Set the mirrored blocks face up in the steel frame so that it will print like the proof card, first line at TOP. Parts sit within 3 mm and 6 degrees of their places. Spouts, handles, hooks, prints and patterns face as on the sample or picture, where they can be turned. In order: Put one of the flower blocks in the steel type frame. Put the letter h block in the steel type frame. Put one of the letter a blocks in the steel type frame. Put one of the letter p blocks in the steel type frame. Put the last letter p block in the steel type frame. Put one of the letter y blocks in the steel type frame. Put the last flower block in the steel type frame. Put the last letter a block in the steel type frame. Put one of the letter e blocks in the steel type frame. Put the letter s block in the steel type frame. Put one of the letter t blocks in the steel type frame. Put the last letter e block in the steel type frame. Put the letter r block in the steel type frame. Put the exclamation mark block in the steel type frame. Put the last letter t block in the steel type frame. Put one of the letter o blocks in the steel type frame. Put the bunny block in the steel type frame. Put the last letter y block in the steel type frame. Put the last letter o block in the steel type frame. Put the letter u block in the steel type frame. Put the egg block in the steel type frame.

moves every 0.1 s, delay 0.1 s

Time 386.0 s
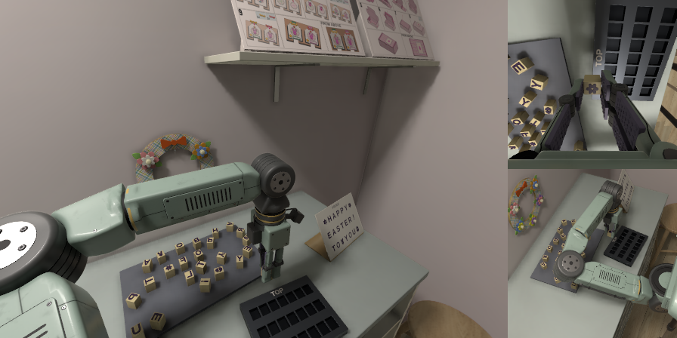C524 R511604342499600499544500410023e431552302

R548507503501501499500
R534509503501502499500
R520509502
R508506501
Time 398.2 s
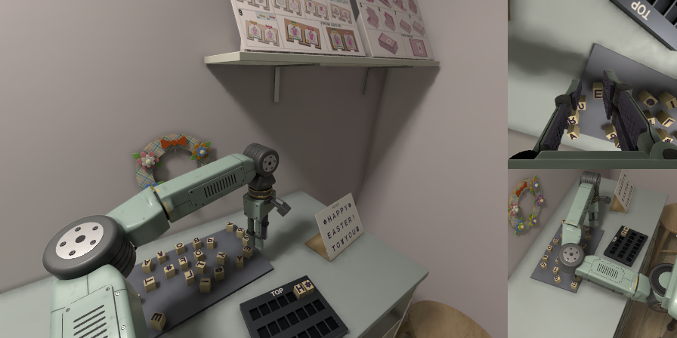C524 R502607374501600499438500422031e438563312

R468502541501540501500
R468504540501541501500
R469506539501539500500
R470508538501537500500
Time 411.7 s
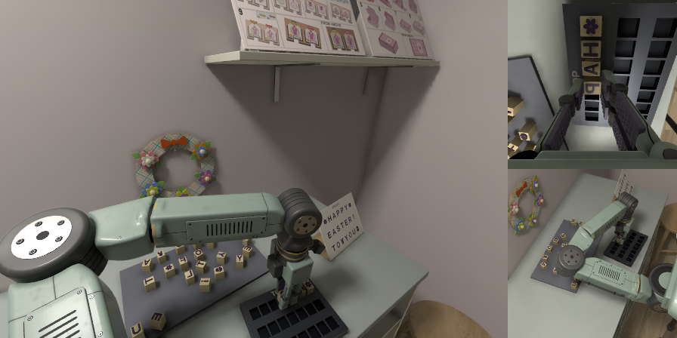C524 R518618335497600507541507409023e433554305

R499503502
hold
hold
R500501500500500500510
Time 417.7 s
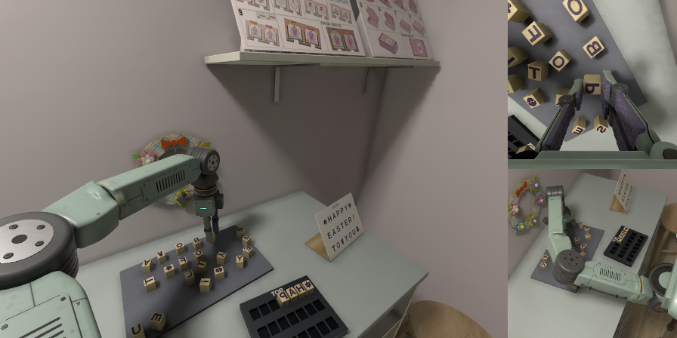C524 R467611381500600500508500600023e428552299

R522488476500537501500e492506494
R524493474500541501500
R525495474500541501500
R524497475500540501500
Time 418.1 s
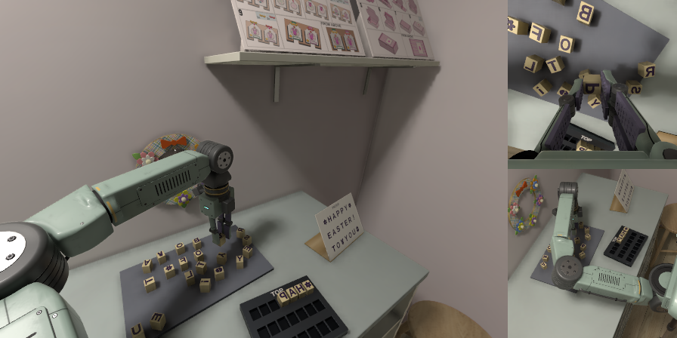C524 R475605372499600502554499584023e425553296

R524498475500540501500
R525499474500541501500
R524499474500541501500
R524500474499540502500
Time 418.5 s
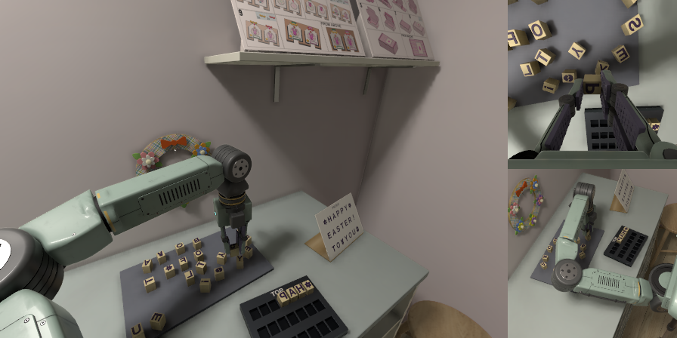C524 R486604360498600504593500536023e423554295

R524501474499540502500e502501503
R525502474500541502500
R524503475500540502500
R524504474499541502500
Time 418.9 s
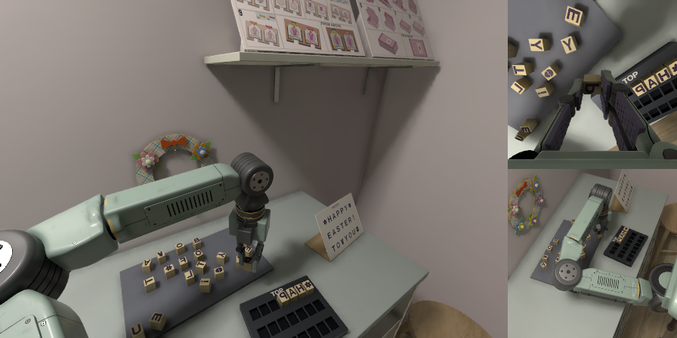C524 R498605348497600506595504468023e424556296

R524505474499541502500
R523507476499538502500
R521509478499535503500
R515511484500526502500
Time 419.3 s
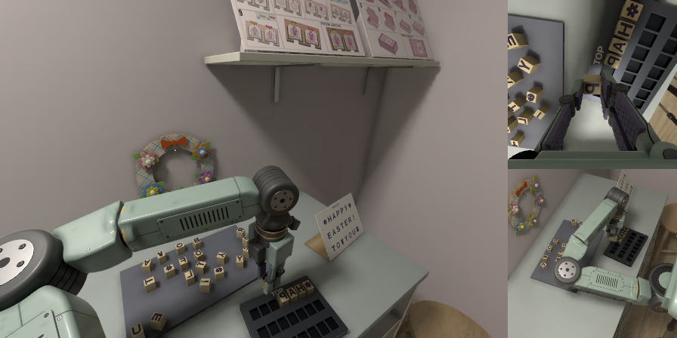C524 R507607338497600506565507424023e426559300

R509511490500515501500
R504507495499507500500
R501503499
hold
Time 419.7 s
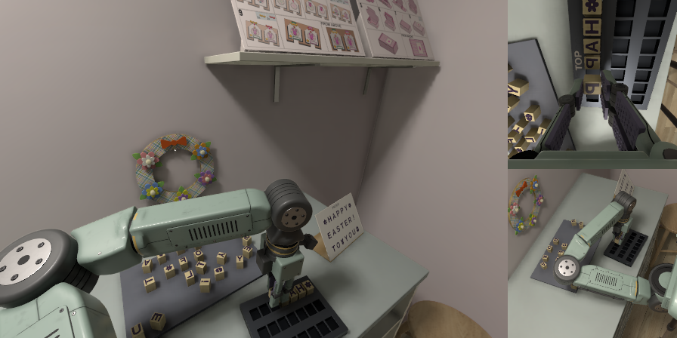C524 R512611332497600507541507409023e428562303

hold
R500506500
R500511500
R500513501500501500500
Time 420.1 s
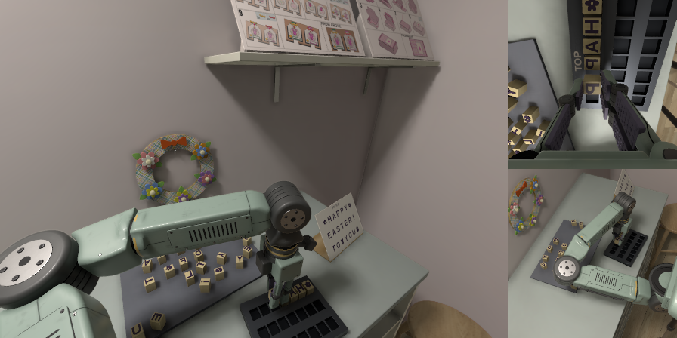C524 R512613333497600507541507409023e428562303

R500512500
R500510500
R500508500e498508501
R500507501497500498500
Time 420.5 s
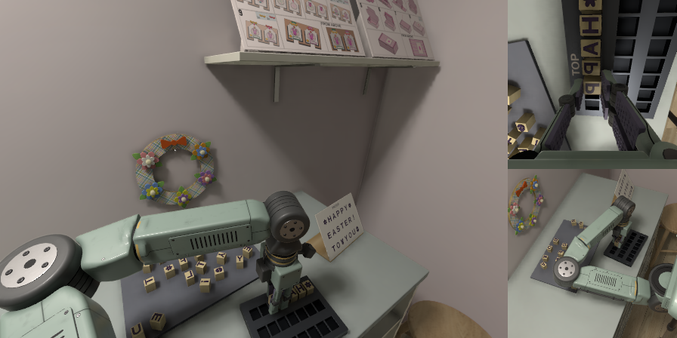C524 R512618333497600507540507409023e427565304

R499506502493500497500
R499504502
hold
R500500500500500500500
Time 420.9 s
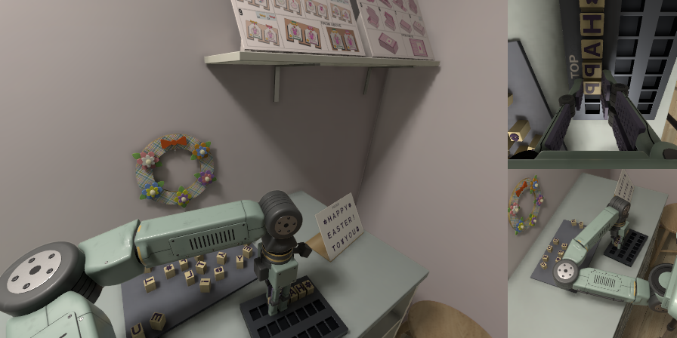C524 R512620333500600500541500409023e427569304

hold
R500500500500500500510
R500500500500500500507
hold
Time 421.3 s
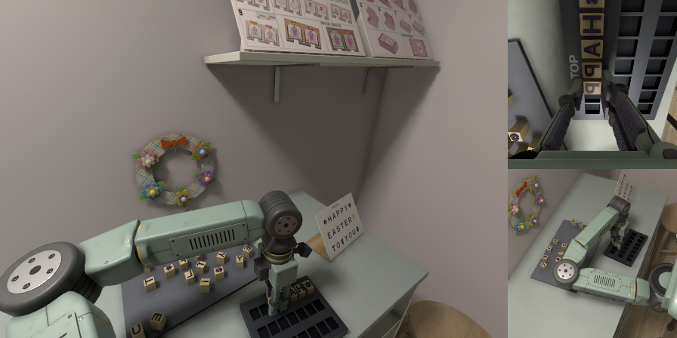C524 R512620333500600500540500409024e427569304

hold
R500498500
R500490500
R498482503
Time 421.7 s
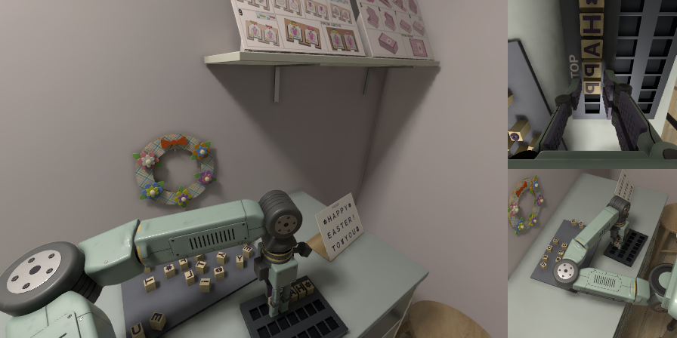C524 R512620333500600500540500409031e427569304

R489476515500504500500
R479475530500510500500e496481490
R470482542500513500500e496485491
R467492547500515500500e497500497
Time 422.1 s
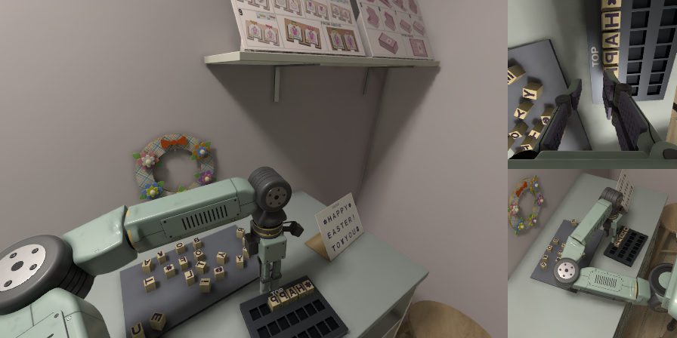C524 R505609342500600500531500405031e426563302

R466502547500515500500
R470509541500513500500
R479513530501509501500
R488515518501506501500
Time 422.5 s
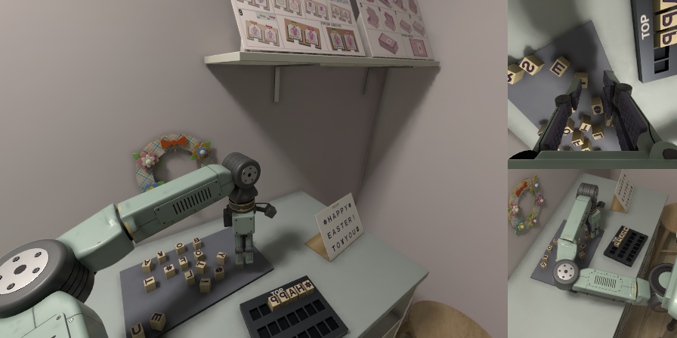C524 R491610361501600499511499401031e425565302

R495510507
R499504502
hold
hold
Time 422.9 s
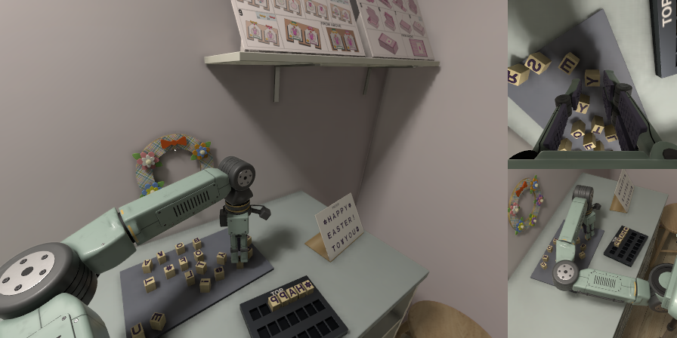C524 R489613365500600500508500400031e425568303

R500506500500499500500
R500513499500498500500
R500514499
R500511500
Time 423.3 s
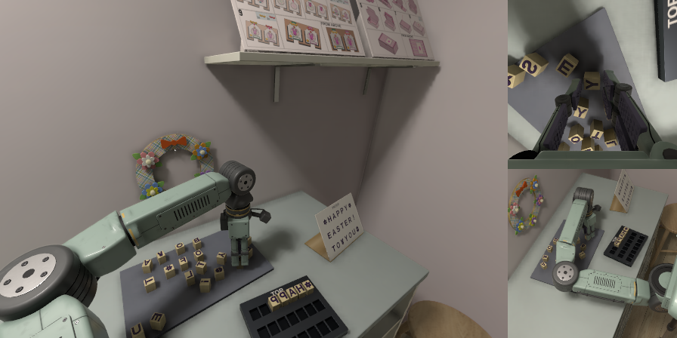C524 R489617364500600500509500400031e425569303

R501507500
R500503500500500500469
hold
hold
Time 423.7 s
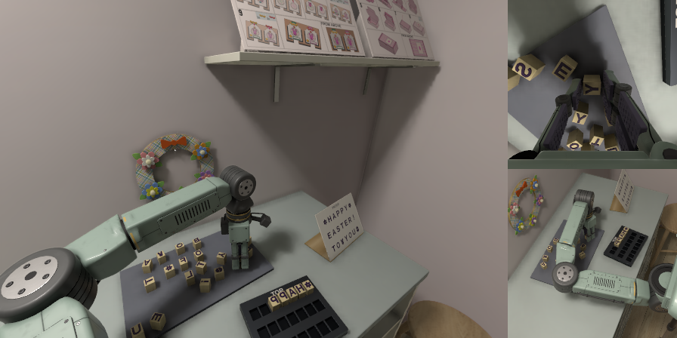C524 R490620364500600500509500400030e425571303

hold
hold
hold
R500498500
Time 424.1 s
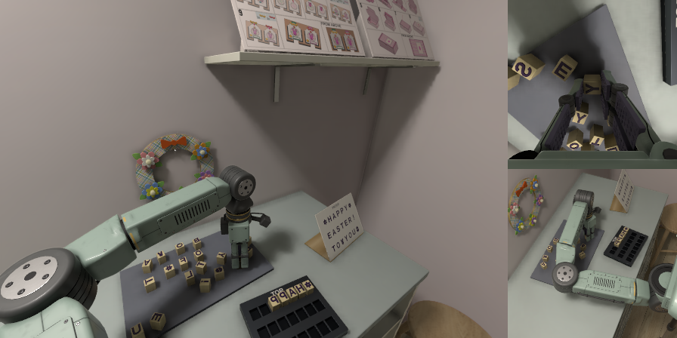C524 R489620364500600500510500400024e425571303

R500489500
R502479498501499500500
R507469486501496500500
R514465472502493501500e499465487
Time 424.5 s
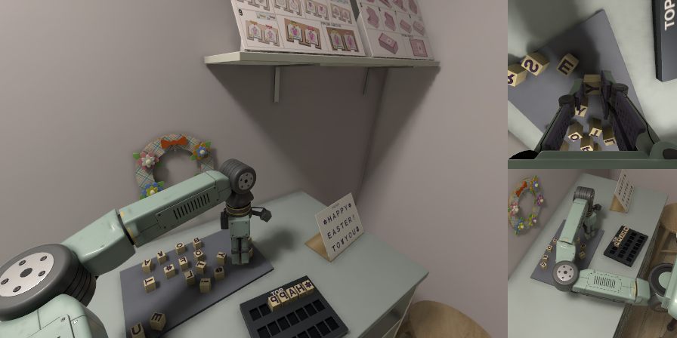C524 R490613363500600501511501401023e425568302

R521475457502489501500e497463482
R526489446502485501500e495477484
R527502445502484500500e496493491
R524510451502486500500e498497496
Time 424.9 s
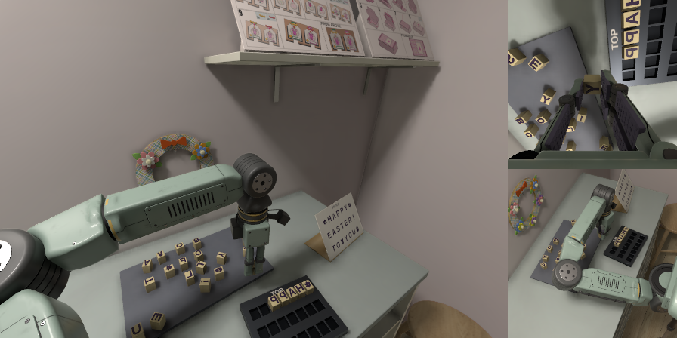C524 R500604343498600505529506405023e424555296

R517516465501491500500e500498499
R510517479501495500500
R504511492
R501504498500499499500
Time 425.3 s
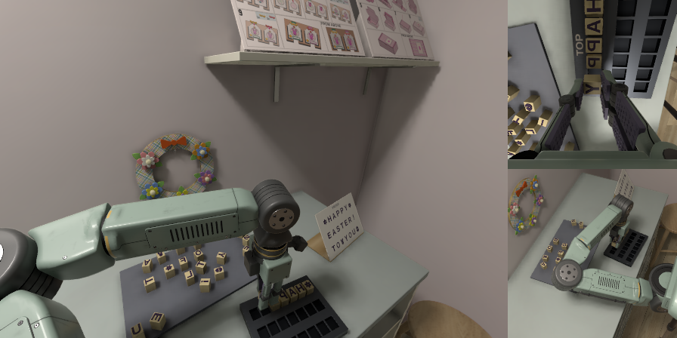C524 R506610331496600507540508409023e423554295

hold
hold
R501505501
R501511501499501500500
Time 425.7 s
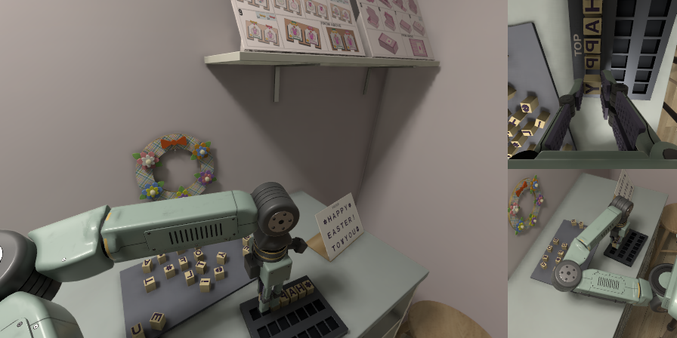C524 R506611330497600507541508409023e423555295

R500513500
R500511500
R500510500
R500510500
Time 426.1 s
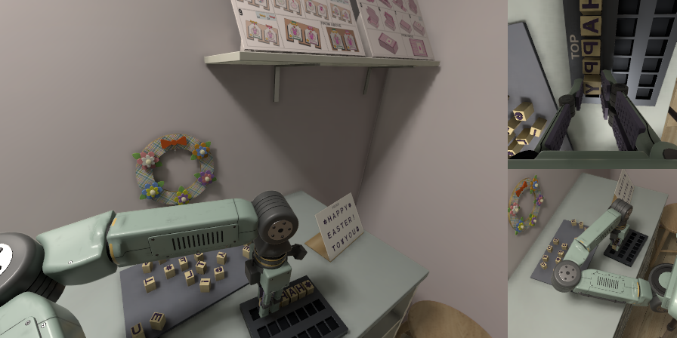C524 R506617330497600506540507409023e423557296

R499508501497500498500
R499506502493500497500
hold
R500501500
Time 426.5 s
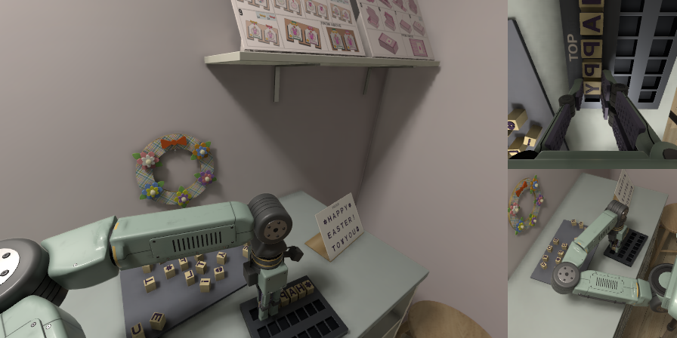C524 R506620331500600500541500409023e422560296

R500500500500500500500
hold
R500500500500500500510
R500500500500500500507
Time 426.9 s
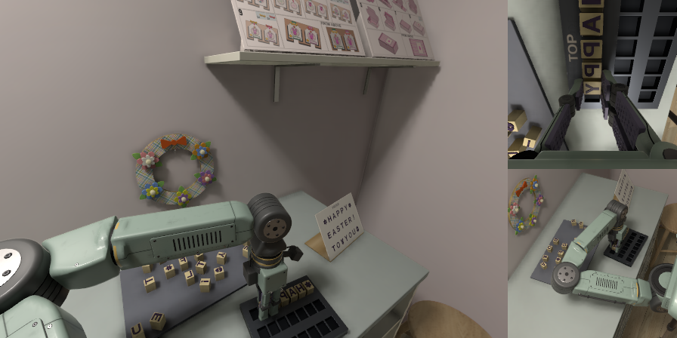C524 R506620331500600500541500409024e422560297

hold
hold
R500499500
R500492500
R497484501500501500500
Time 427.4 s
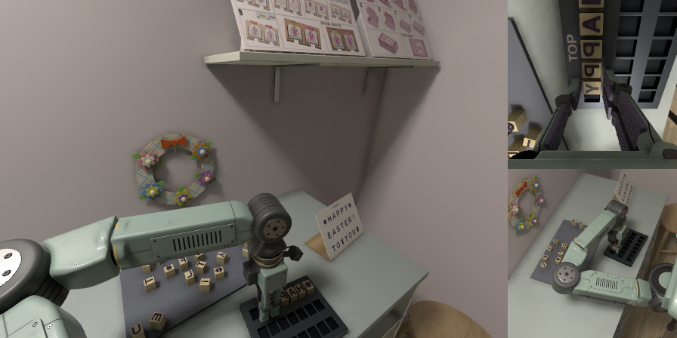C524 R506620331500600500540500409031e422560297

R484479506500509500500
R470479512500519500500
R458484517500526500500
R452490518500529500500e482509476
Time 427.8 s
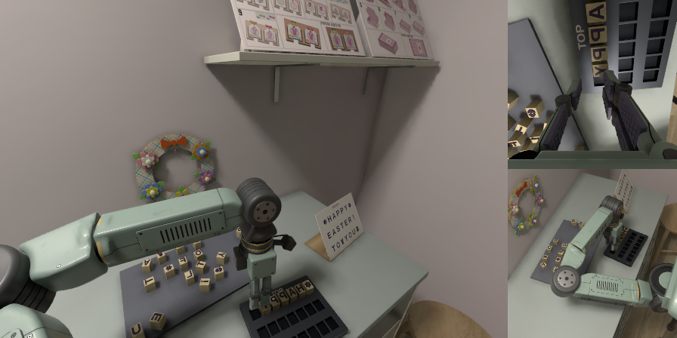C524 R499611334500600500527500404031e419560292

R450494519500530500500e484502474
R449496520500531501500e487497475
R450498520500531501500e490497478
R450500520500532500500e491502482
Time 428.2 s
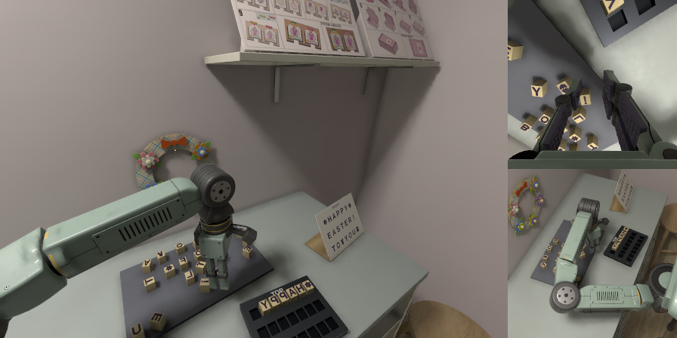C524 R477608342500600500482500402031e412562281

R450502519500532500500e494498485
R450504519501531501500e495500488
R453506518501529501500
R459509517501526501500
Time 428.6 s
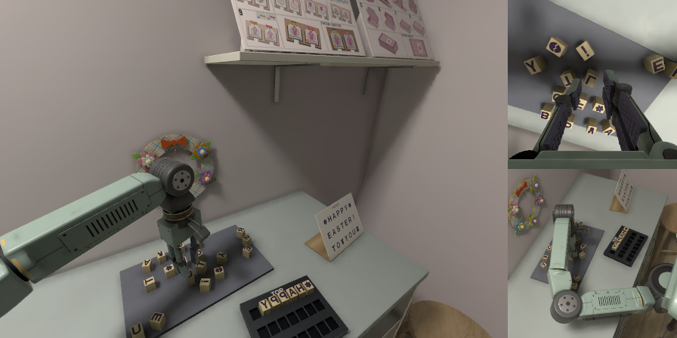C524 R455608350501600500439500421031e409562274

R470512512500518501500
R483512507500511501500
R493507504
hold
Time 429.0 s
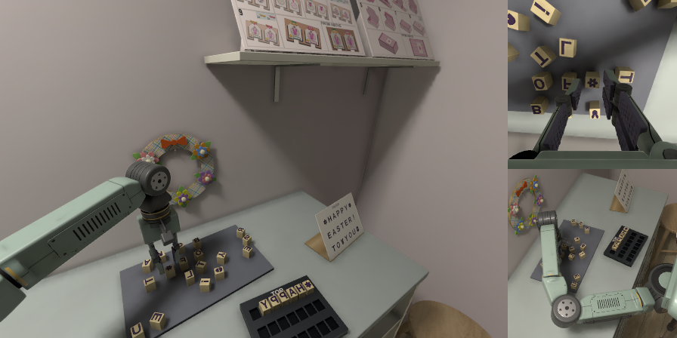C524 R442612355501600499420500440031e407567274

hold
hold
R500507500500501500500
R500513500500502500500
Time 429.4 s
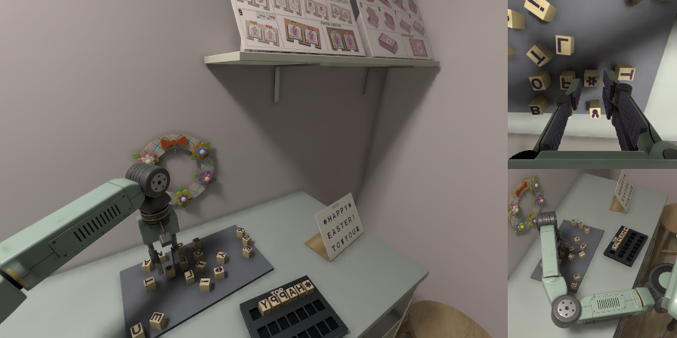C524 R441613356500600500418500443031e407568274

R500514500
R500511500
R501506500
R500503500500500500469
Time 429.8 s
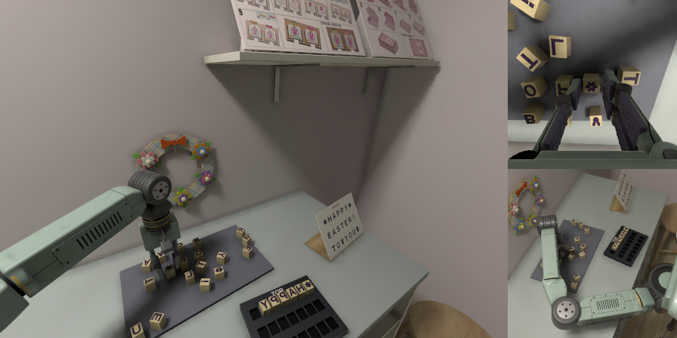C524 R441619356500600500417500444031e407570273

R500501500
hold
hold
hold
